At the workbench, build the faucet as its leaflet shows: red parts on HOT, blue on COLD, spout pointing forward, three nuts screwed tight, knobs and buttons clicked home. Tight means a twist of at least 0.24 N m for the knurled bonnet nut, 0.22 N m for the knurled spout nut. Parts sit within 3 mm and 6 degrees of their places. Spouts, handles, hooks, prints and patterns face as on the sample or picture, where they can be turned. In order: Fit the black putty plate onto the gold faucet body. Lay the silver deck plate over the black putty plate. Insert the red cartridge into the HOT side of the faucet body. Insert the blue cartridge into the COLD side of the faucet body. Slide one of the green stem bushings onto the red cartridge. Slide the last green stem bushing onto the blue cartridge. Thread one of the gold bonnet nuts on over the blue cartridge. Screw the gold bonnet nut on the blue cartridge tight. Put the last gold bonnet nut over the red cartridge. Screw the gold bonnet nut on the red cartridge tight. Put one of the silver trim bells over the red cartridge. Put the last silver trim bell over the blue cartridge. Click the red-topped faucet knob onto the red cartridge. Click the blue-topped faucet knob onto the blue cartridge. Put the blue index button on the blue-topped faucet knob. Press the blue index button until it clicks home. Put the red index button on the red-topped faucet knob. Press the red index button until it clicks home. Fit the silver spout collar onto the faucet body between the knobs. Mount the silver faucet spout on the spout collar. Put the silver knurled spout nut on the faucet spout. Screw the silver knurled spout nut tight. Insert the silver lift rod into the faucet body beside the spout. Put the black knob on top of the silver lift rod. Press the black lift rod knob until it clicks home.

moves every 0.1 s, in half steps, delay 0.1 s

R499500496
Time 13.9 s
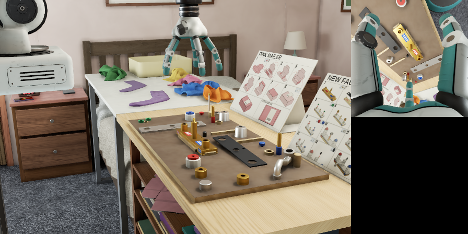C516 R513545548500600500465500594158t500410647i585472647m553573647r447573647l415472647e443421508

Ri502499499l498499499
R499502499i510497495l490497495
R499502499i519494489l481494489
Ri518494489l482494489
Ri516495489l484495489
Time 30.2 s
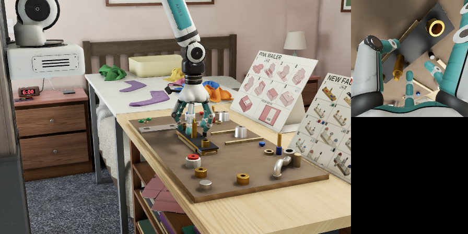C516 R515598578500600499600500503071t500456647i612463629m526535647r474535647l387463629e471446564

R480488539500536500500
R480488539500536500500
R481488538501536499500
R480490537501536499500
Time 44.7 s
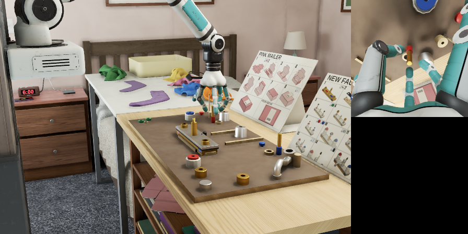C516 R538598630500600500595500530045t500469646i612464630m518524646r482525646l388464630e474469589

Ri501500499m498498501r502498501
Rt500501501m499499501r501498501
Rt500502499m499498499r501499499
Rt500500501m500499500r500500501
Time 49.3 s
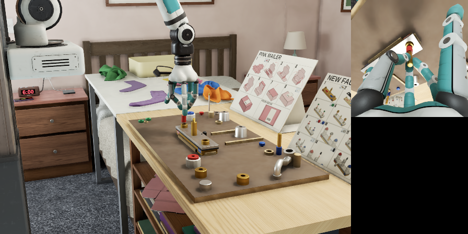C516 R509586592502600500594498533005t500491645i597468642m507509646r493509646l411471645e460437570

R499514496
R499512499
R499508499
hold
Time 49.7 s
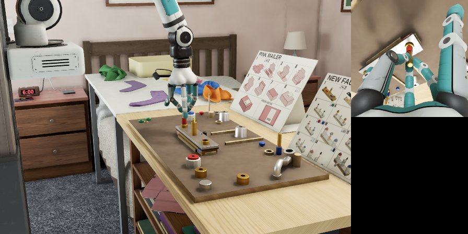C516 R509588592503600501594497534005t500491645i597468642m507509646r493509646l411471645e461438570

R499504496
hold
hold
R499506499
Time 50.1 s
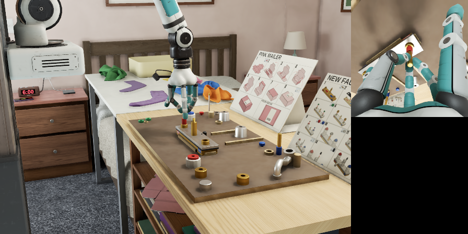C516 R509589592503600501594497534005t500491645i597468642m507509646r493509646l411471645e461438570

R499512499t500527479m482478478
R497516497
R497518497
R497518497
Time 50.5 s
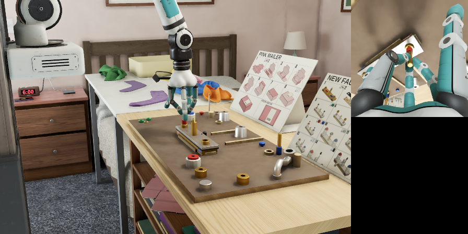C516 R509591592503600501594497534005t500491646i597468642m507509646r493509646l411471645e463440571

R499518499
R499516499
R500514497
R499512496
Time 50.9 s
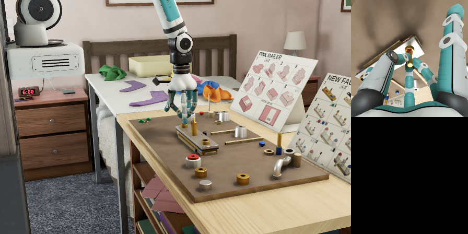C516 R509594592503600500594497534005t500491646i597468642m507509646r493509646l411471645e464442572

R497514497
R497516497
R499518499
Rt500528477m484478480
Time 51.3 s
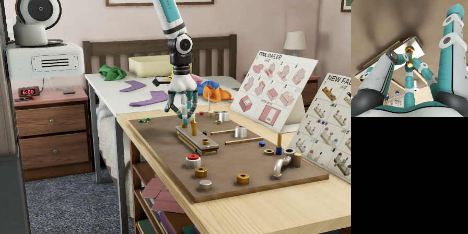C516 R509594592503600501594497534005t500491645i597468642m507509646r493508646l411471645e465442572

R497518497
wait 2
R497508497t500515490i501500499m491488491r509488491
R497500497t500500501i501500500m500499500r500499500
R499498499t500499500m500500499r499500500
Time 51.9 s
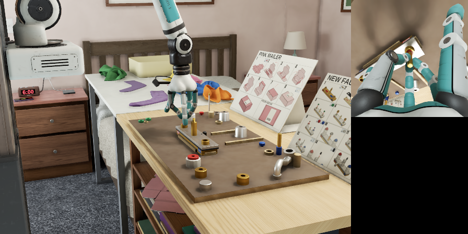C516 R509594592503600501594497534006t500490645i596469643m507510646r493509646l411471645e464442572

Ri502499499m500500499
R497498497t500500499m500500499r500500499
R499496496t500499499i501500499m500501500r500501499l498500499
R500486497t500495499i501500499m502504500r498504499l497499499
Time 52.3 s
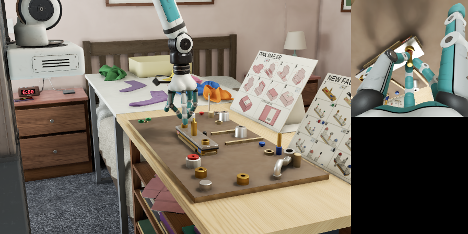C516 R509593592503600500594497534010t500488646i597468642m509511646r491511647l411471645e464441571

R503474494t500490500i509497493m505508500r495508500l489497494
R519462482t500490500i509497494l487496492
R541458465501502501500t500494501i514495489m503505501l487496492
R566468447i510497492l489497493
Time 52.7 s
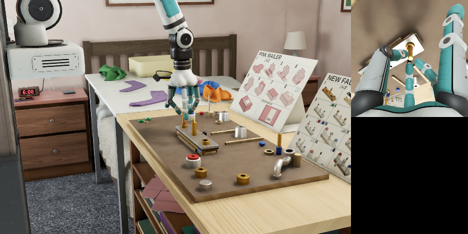C516 R512587590503600501594497534027t500478646i601467639m513518646r488517646l400468639e462438567

R580486436i505498496l492497494
R585500430499502501500i506498494l493498494
R587506429
R587506429
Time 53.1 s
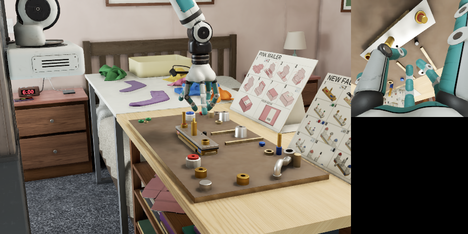C516 R531584575501600501595499532030t500478646i609464632m513519647r486518646l389464631e469442559

R585506430i502499498
R585508430500502500500i502499498l499499499
R585508430
R587508431i504499496
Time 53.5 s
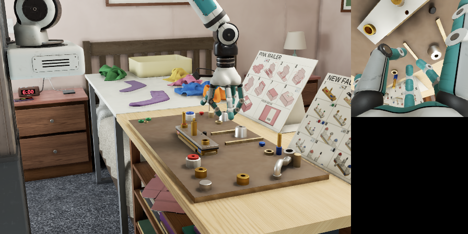C516 R548585562501600501595499532030t500478646i608464633m513519647r486518646l388464629e478452552

R587508431
R585510430497502500500
R584510431i502500498
R578512437
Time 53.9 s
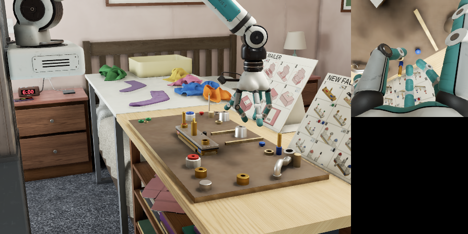C516 R567587547500600500595500531030t500478646i609465633m513519647r486518646l387463629e486466545

R568512444
R550512459i506498495
R530512476
R511508489500502500500
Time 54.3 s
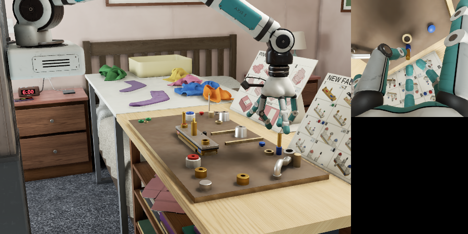C516 R580589537500600500595500531030t500478646i608465634m513519647r486518646l387463629e490480540

hold
hold
R497500503
Ri502499498
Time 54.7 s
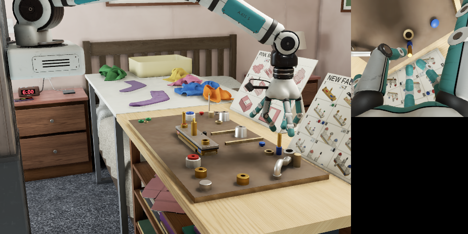C516 R581590536500600500595500530030t500478646i611464631m513519647r486518646l387463629e491481540

hold
hold
R497500503
hold
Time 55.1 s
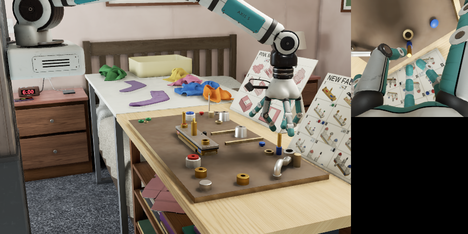C516 R581590537500600500595500530030t500478646i613463629m513519647r486518646l387463629e491481540

hold
hold
R497508497
R497518497
R496528499
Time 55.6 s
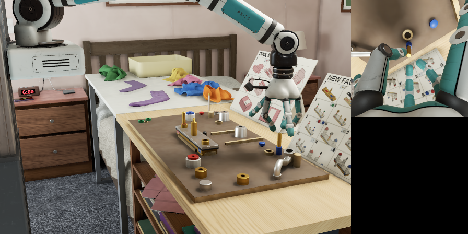C516 R581591537500600500595500530030t500478646i613463629m513519647r486518646l387463629e491482540

R497530500
R499526499
R499522499
hold
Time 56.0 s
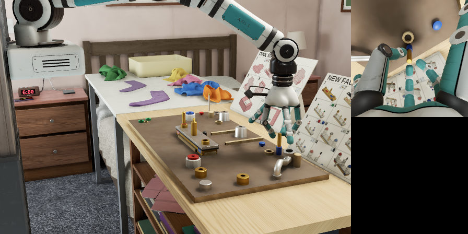C516 R581597536500600500595500530030t500478646i613463629m513519647r486518646l387463629e492486540

hold
hold
hold
R499502501t500501500m499498500r501499500
Rt500504500m497495500r503496500
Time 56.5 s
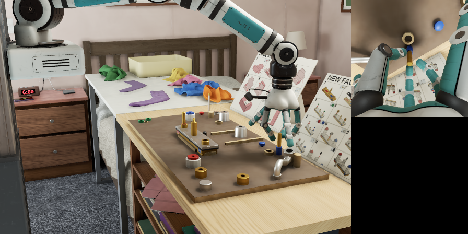C516 R581598536500600500595500530030t500478646i613463629m513519647r486518646l387463629e492487540

Rt500504500
Rt500504500m497495499r503496500
Rt500504500m496495499r503496500
Rt500504500m497495500r503496500
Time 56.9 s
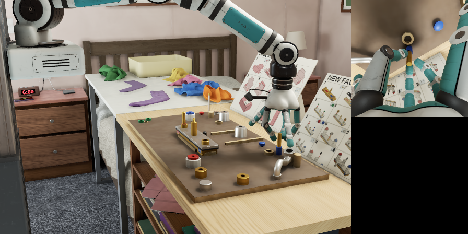C516 R581598537500600500595500530020t500482646i613463629m510514647r489515647l387463629e492487540

Rt500504500m497496500r503496500
Rt500504500m497496500r503496500
Rt500504500m497496500r503495500
Rr504495499
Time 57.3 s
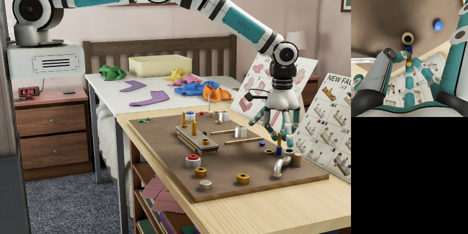C516 R581598537500600500595500530009t500487647i613463629m507509647r492510647l387463629e492487540

Rt500505497i499500501m496495497r504495497
Rt500517488i497501503m490487489r510487489l505502504
Rt500527479i494502505m484479481r515480481l506502505
Rt500530476i492503507m483477478r517478479l506502505
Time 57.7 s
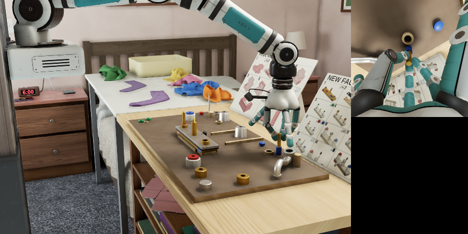C516 R581598537500600500595500530006t500488646i612464630m506508647r494508647l389464631e492487540

R497498500l506502505
R497490500t500524483i494502505m487481483r514482484l506502505
R496478501t500520486i494502505m488483486r511484487l506502504
R486458503i494502504l506502504
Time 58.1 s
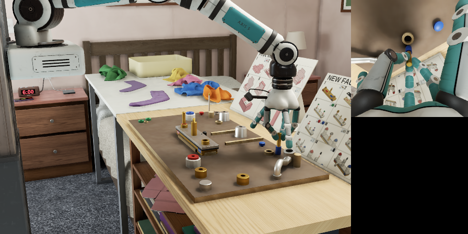C516 R581597537500600500595500530005t500489645i604466637m506508646r494508646l396466637e491485540

R472442505l506502504
R445440507t500523484i498500501m487481484r513482485l506502504
R419450512500502500500t500526481m486479481r515480482l507502504
R402468515t500528478m484477479r516478480l507502504
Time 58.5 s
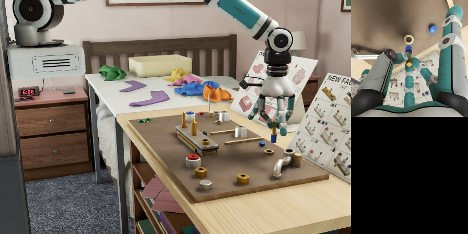C516 R573586538500600500595500530005t500489645i595469643m506508646r494508646l403468641e485465541

R397484515500502500500i504499497l507502503
R394498515
R392504516501502501500
R392508516500502503500
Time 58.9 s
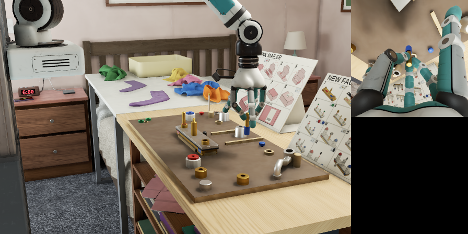C516 R551582541501600500596499528005t500489645i595469643m506508646r494508646l411471645e476448542

R397508515500502503500
R408510512500502500500
R424512511500502500500
R448512507
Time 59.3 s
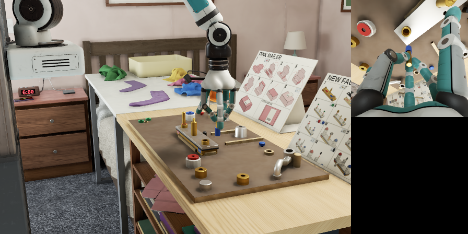C516 R530584544501600500596499527005t500489645i595469643m506508646r494508646l411471645e469440544

R470510504
R486506500
hold
hold
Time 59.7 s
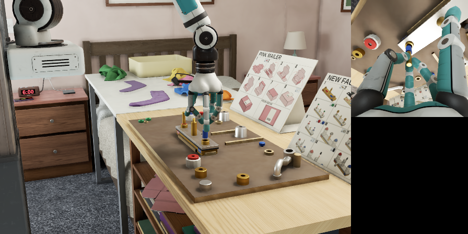C516 R525586544500600500596500527005t500489645i595469643m506508646r494508646l411471645e468439544

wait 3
R499502499
hold
hold
Rt500527479m485476479
R499500499
hold
R500502500501500499500
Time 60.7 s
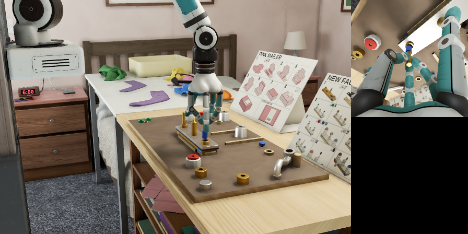C516 R525586544500600500596500527005t500489645i595469643m506508646r494508646l411471645e468439544

R499506501503500497500
R497510500
R499512499500500497500
R499512499
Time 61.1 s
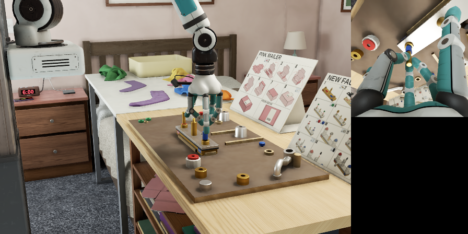C516 R525588545502600501596498527005t500489645i595469643m506508646r494508646l411471645e469440544

R497510500
hold
hold
R499502499
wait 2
R499506499
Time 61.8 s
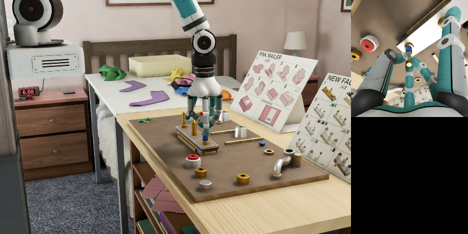C516 R525589545502600501596498527005t500489645i595469643m506508646r494508646l411471645e469441544

R497512500
R497518500
R497520500
R496520499
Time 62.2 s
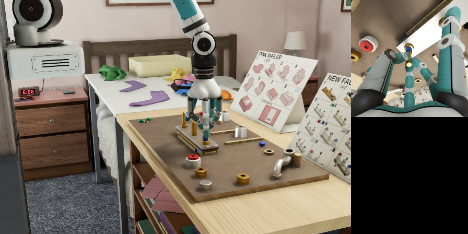C516 R525591545502600501596498527005t500489645i595469643m506508646r494508646l411471645e471442544

R496518499
R499514499
R499514499
R497514500
